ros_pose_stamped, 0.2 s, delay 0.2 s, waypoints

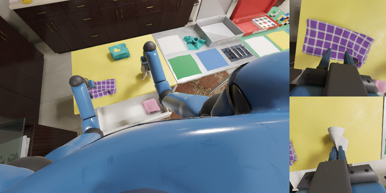R 604 -209 959, 22 0 -98, -1 -100 0, 9. L 576 243 920, 38 1 -92, 0 -100 -1, 43. Base. Camera 62 -19 1637, 40 -13 -91, -31 -95 0
right_pose: {position: {x: 0.6040, y: -0.2087, z: 0.9594}, orientation: {x: -0.994, y: 0.003, z: -0.108, w: 0.001}}
right_gripper: {position: 0.0087}
left_pose: {position: {x: 0.5755, y: 0.2429, z: 0.9197}, orientation: {x: -0.981, y: 0.000, z: -0.194, w: 0.003}}
left_gripper: {position: 0.0431}
base: {forward: 0.0000, left: 0.0000, turn_left: 0.000}

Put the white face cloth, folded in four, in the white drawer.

right_pose: {position: {x: 0.5498, y: -0.1576, z: 0.9607}, orientation: {x: -0.991, y: -0.001, z: -0.136, w: 0.001}}
right_gripper: {position: 0.0044}
left_pose: {position: {x: 0.5752, y: 0.2426, z: 0.9199}, orientation: {x: -0.981, y: 0.000, z: -0.194, w: 0.003}}
base: {forward: -0.0002, left: -0.0004, turn_left: 0.000}
